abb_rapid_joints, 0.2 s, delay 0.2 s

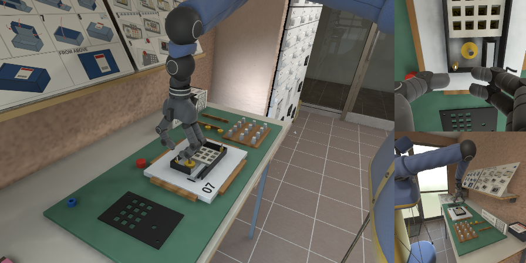R joints 106 28 -117 117 -67 4 2, 651 -83 97, -1 0 -100, -100 10 1, 31, tips 0 -28 159, 15 26 161, -15 26 161. Torso joints 716. Base. Camera 289 493 522, 41 -79 -46, -87 -49 6
MoveAbsJ [105.7,27.6,-117.0,116.6,-66.7,4.2,2.1], vmax, fine, tool0;
g_MoveTo 30.7;
Set_thumb [0.0,-27.6,158.8];
Set_index [15.2,25.8,160.6];
Set_middle [-15.2,25.6,160.6];
Set_torso [716.5];
Set_base [0.0,0.0,0.0];

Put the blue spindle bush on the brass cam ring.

MoveAbsJ [105.7,27.5,-117.0,116.6,-66.7,4.2,2.1], vmax, fine, tool0;
g_MoveTo 89.7;
Set_thumb [0.0,-64.0,178.4];
Set_index [15.2,66.2,179.9];
Set_middle [-15.2,66.0,179.9];
